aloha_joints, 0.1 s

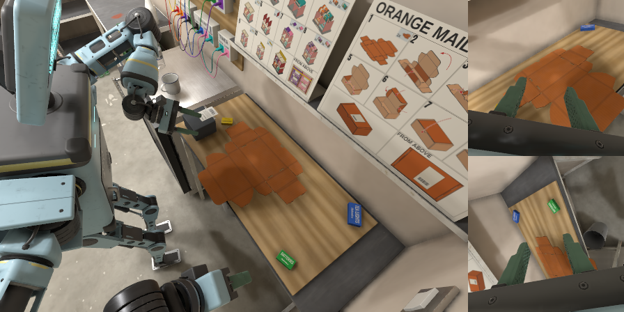R joints 83 111 -46 121 102 -67 106, 370 -505 1201, 61 6 -79, -79 1 -61, 50. L joints 123 21 -110 141 25 -89 87, 417 16 1110, 86 -30 -41, -46 -80 -39, 57. Torso joints 481. Base. Camera 361 -547 1713, 19 53 -83, 94 -34 -1
[2.150, 0.368, -1.926, 2.464, 0.434, -1.548, 1.527, 0.52, 1.450, 1.929, -0.802, 2.112, 1.776, -1.178, 1.846, 0.45, 0.481, 0.000, 0.000, 0.000]

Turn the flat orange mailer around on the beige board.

[2.161, 0.367, -1.962, 2.474, 0.327, -1.379, 1.447, 0.52, 1.447, 1.844, -0.928, 2.081, 1.849, -1.002, 1.881, 0.45, 0.480, 0.000, 0.000, 0.000]
